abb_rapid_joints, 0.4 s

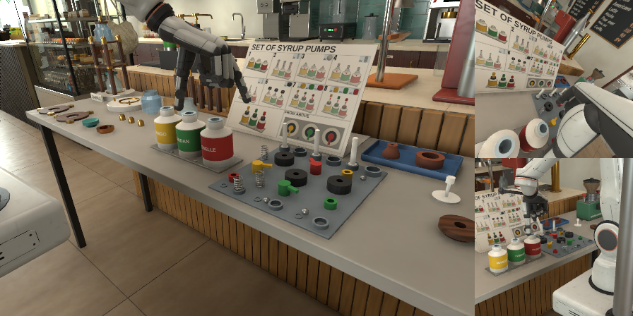R joints -2 2 125 -67 49 81, 568 -95 162, 3 -6 -100, 59 -81 7, 99, tips 22 -15 175, 21 148 176, 9 62 106, -14 57 94, -30 56 85. Torso joints 472. Base. Camera 19 -576 338, 73 55 -41, 59 -81 -4
MoveAbsJ [-2.1,2.1,124.7,-67.4,49.1,81.3], vmax, fine, tool0;
g_MoveTo 98.9;
Set_thumb [21.8,-15.5,175.3];
Set_index [21.4,147.8,176.2];
Set_middle [8.7,61.6,105.6];
Set_ring [-13.8,57.2,93.6];
Set_little [-29.9,55.8,84.7];
Set_torso [472.0];
Set_base [0.0,0.0,0.0];

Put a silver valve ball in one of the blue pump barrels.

MoveAbsJ [6.0,-1.4,128.2,-64.9,39.9,74.8], vmax, fine, tool0;
g_MoveTo 69.4;
Set_thumb [21.0,3.8,177.3];
Set_index [21.5,123.6,178.3];
Set_middle [9.2,61.9,105.8];
Set_ring [-13.9,57.0,92.9];
Set_little [-29.5,55.8,84.9];
